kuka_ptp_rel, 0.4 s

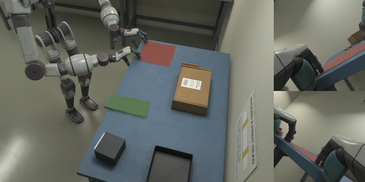R joints 33 21 -61 99 -36 -8 64, 572 221 858, 48 61 -64, 38 51 77, 75, tips 10 -27 145, 30 69 155, 6 69 155. L joints -13 46 -19 121 -63 -62 102, 496 406 858, 68 34 -65, -58 -30 -76, 75, tips 10 26 145, 30 -69 155, 6 -69 155. Torso joints 545. Base. Camera 1405 -814 1939, -43 53 -74, 78 62 0

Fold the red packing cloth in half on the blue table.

R: PTP_REL {A1 -1.23, A2 0.80, A3 0.17, A4 1.67, A5 -0.25, A6 -0.42, A7 -0.45}
R: GRIP(74.5)
L: PTP_REL {A1 -1.45, A2 -0.12, A3 0.11, A4 1.00, A5 -1.03, A6 -0.55, A7 0.26}
L: GRIP(73.9)
